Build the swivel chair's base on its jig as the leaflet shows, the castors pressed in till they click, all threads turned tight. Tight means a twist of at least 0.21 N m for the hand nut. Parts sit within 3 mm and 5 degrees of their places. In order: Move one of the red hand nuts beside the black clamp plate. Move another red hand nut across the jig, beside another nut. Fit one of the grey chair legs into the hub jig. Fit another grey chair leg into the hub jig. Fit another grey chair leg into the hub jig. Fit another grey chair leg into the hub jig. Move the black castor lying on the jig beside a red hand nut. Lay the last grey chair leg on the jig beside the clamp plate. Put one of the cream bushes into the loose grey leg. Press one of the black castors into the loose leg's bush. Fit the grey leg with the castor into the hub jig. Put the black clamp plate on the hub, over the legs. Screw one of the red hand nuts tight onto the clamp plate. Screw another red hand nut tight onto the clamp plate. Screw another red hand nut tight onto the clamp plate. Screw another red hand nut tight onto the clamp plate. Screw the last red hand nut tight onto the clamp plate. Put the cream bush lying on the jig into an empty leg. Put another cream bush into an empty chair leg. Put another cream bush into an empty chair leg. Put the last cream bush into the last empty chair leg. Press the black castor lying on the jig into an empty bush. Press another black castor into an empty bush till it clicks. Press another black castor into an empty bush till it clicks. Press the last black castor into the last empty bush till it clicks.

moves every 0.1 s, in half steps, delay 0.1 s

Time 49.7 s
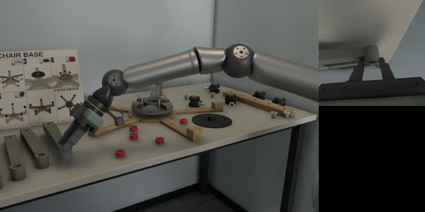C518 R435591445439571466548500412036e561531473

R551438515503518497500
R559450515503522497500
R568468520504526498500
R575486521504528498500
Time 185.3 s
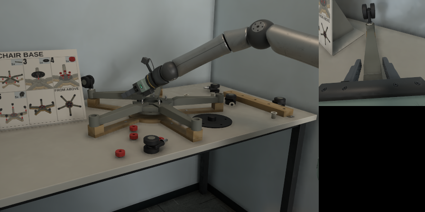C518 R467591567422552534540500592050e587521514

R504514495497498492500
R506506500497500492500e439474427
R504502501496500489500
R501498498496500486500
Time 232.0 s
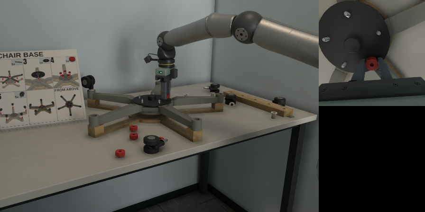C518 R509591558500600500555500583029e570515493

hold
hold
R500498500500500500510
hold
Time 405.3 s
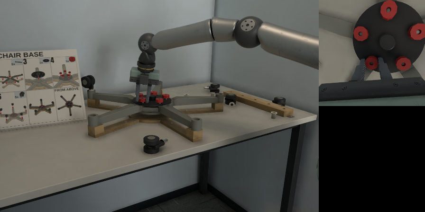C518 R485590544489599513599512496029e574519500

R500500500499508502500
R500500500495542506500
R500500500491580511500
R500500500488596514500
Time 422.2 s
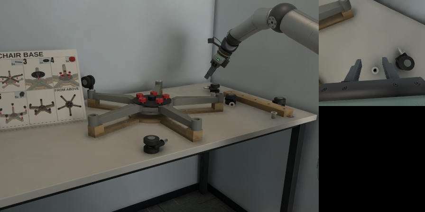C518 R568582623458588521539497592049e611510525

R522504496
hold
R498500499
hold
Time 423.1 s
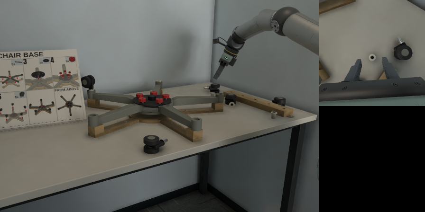C518 R573582622460590515534500594049e613512526

hold
R497512500
R493526502
R489546504
R486560504
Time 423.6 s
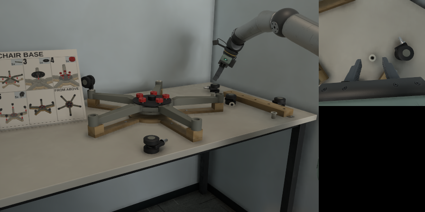C518 R571586623460590515534500594049e612515527

R487562502
R489554504
R492544503
R496536502
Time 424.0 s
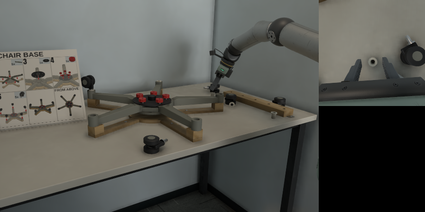C518 R569599623460590514534500594049e611524529

R499522502
R499514502
R499506502
R500502500
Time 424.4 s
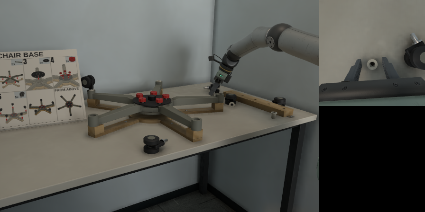C518 R568604623460590515534500594049e611526530

hold
R500500500500500500460
R500500500500500500460
R500500500500500500469
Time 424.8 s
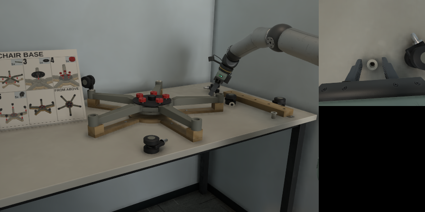C518 R568604624460590515534500594032e611526530

hold
hold
hold
R500490500
R500478497
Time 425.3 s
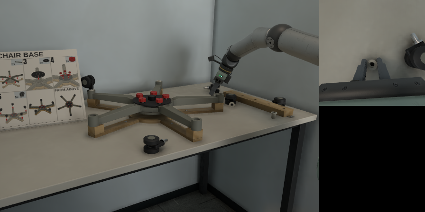C518 R568603624460590515534500594024e611526530

R499466489
R500460476
R497458455498504499500
R497460431498506499500
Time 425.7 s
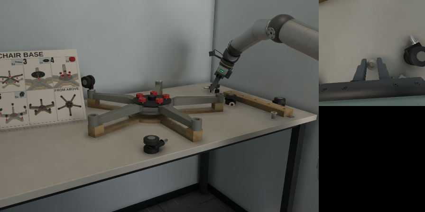C518 R568596620460590515535500594024e610518527

R496462411500506500500
R497462401500508500500
R496462393498508499500
R497462391498508499500
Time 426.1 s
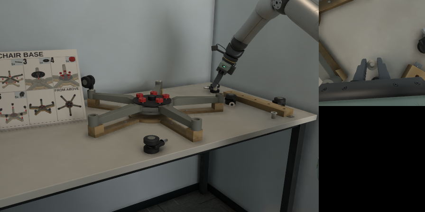C518 R567586596461590518541500591024e607488510

R496464395498508499500
R497470401498506499500
R498488424498504499500
R500504449498504499500
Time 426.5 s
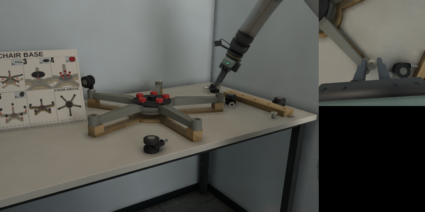C518 R566580575462590520545499589024e608473494

R498514475
R499514492
R500512500
hold
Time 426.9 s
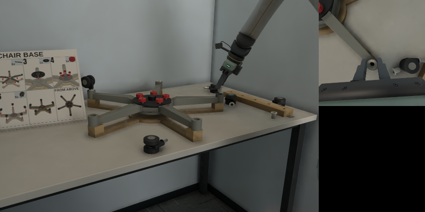C518 R566583572463591520546500589024e608472493

hold
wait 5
R503500500
hold
R503504500
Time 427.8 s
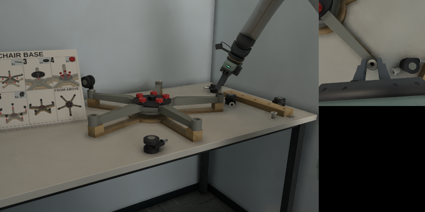C518 R567583572463591520546500589024e608472494

R502508501
R502510501
R500514500
R500516497
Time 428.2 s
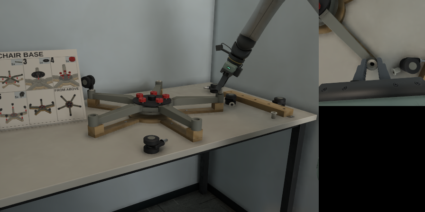C518 R567585572463591520546500589024e608473495

R500518500
R502514501
R500508500
R500504500
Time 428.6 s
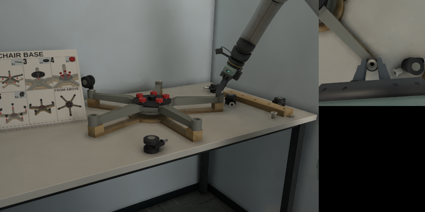C518 R567588572462591520546500589024e608474496

hold
hold
R500500500500500500521
hold
hold
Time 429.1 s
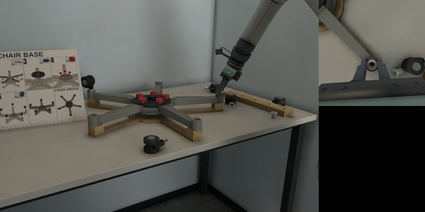C518 R567589572463591520546500589041e608474496

hold
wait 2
R500490500
R502478501500498500500
R506470502505490497500
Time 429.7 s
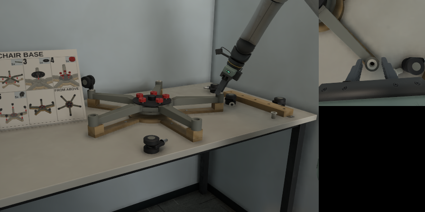C518 R567587572462591519546500589045e608474495

R510470504509476492504
R516482506515456483500
R525492511521440476500
R529502512522430474500
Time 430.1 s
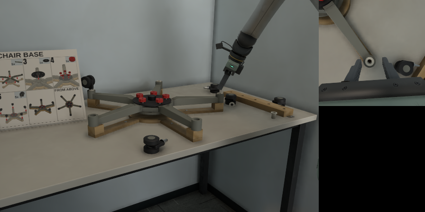C518 R570582573466592519521488597049e610472494

R531504514522426474500
R532506515521424473500
R531506514519422472500
R531506514518420473500
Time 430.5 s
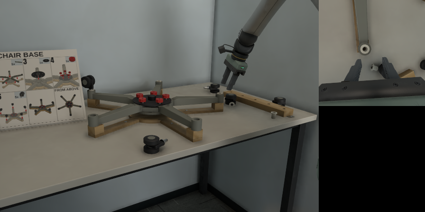C518 R577583576475595518462473588049e612473497

R532506512515422474500
R532506512513426474500
R526504513510432477500
R520504510507448483500
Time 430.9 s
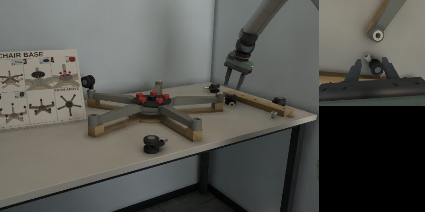C518 R583584579484597516415478548049e615474500

R512502505505466488500
R504500501502484494500
hold
hold
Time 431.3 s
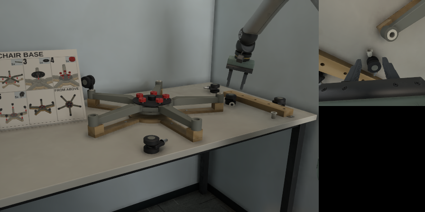C518 R586584580488598516405484527049e615474501

hold
R499512502500500497500
R497528503498498493500
R496550505498498485500
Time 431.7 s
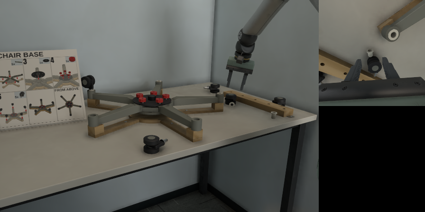C518 R586587581490598516405486527049e614476502

R498564506496498480500
R496566505497498482500
R499558504499500486500
R499546504
